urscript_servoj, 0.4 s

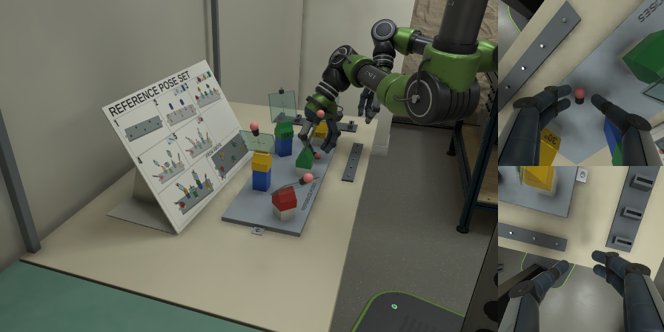R joints 1 -17 114 38 -110 59, 348 -153 85, 17 8 -98, 57 -82 3, 33, tips 0 -26 145, 12 24 147, -12 25 146. L joints -37 -4 96 -40 -96 -90, 398 68 48, -3 2 -100, 55 83 1, 29, tips 0 23 145, 12 -22 147, -12 -22 147. Torso joints 769. Base. Camera -49 1041 550, 51 -72 -47, -82 -57 0
servoj([0.0256, -0.3008, 1.9962, 0.6676, -1.9213, 1.0379]) # right
rq_move(188) # right
set_thumb([0.000, -0.026, 0.145]) # right
set_index([0.012, 0.024, 0.147]) # right
set_middle([-0.012, 0.025, 0.146]) # right
servoj([-0.6536, -0.0642, 1.6774, -0.7044, -1.6714, -1.5695]) # left
rq_move(197) # left
set_thumb([0.000, 0.023, 0.145]) # left
set_index([0.012, -0.022, 0.147]) # left
set_middle([-0.012, -0.022, 0.147]) # left
set_torso([0.769])
set_base([0.000, 0.000, 0.0000])

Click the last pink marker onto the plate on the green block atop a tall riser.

rq_move(187) # right
set_index([0.012, 0.024, 0.146]) # right
servoj([-0.6480, -0.0516, 1.6113, -0.6993, -1.6501, -1.5129]) # left
rq_move(244) # left
set_thumb([0.000, 0.007, 0.141]) # left
set_index([0.012, -0.010, 0.143]) # left
set_middle([-0.012, -0.009, 0.143]) # left
set_base([0.000, 0.000, -0.0004])
